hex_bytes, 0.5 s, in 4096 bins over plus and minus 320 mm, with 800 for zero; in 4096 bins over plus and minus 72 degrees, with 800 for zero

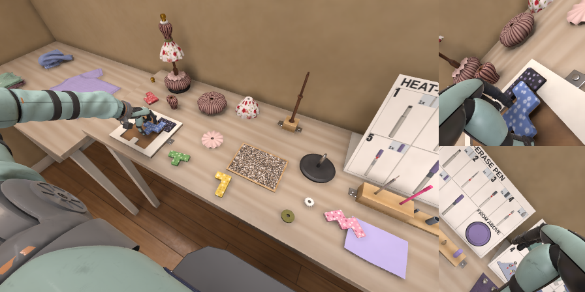R 638 260 -9, 0 100 0, 48 0 88, 81, tips 13 -10 103, 18 89 104, 3 89 105. L -286 538 520, 3 100 -2, -52 0 -86, 30, tips 13 -10 105, 13 -68 105, 5 -37 53. Base. Head 29 48. Camera 566, -3 79 62, 100 4 0

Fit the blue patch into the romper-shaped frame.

800800800800800800000800800800800800800800800800805801849800800800CF6800800800800800800800800800800800800800800
